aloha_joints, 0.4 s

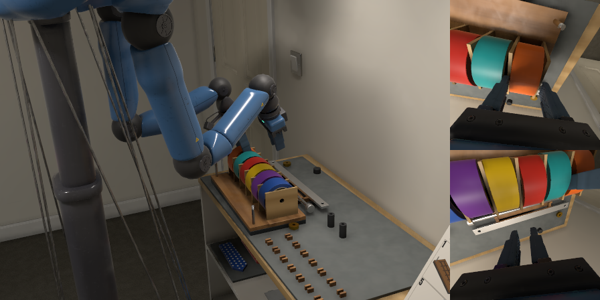R joints -29 9 109 6 -93 29, 490 40 203, 31 29 -91, -7 96 28, 22. L joints 1 -8 118 2 -93 -2, 441 212 139, 30 -4 -95, 3 100 -3, 58. Torso joints 830. Base. Camera -152 -1403 814, 29 88 -37, 94 -33 -7
[0.017, -0.147, 2.062, 0.043, -1.615, -0.030, 0.61, -0.512, 0.157, 1.894, 0.099, -1.627, 0.513, 0.23, 0.830, 0.000, 0.000, 0.000]

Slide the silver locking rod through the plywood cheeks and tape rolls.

[0.018, -0.145, 2.080, 0.044, -1.636, -0.029, 0.55, -0.417, 0.202, 1.792, 0.223, -1.691, 0.162, 0.23, 0.830, 0.000, 0.000, 0.000]
